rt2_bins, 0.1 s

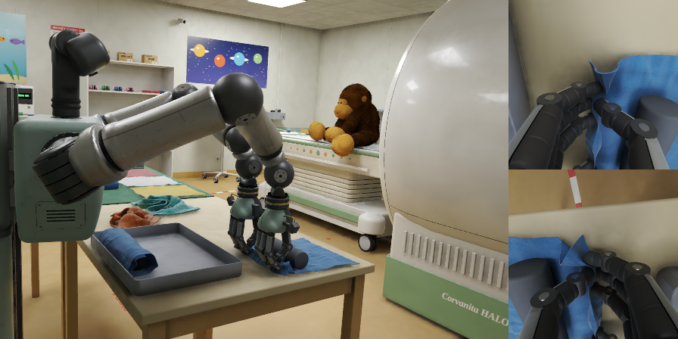R 558 -136 828, 1 1 -100, -98 -21 -1, 0, tips 0 -7 145, 23 -1 144, 0 9 147, -23 1 145. L 526 2 828, 1 0 -100, 98 21 1, 0, tips 0 9 145, 23 2 144, 0 -8 147, -23 -1 145. Base. Camera 109 -1158 1233, 34 93 -15, 94 -34 5

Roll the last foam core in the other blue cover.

0 129 128 133 129 126 128 255 128 128 128 128 128 128 128 128 128 128 128 128 129 129 133 129 127 128 254 128 128 128 128 128 128 128 128 128 128 128 128 128 128 128
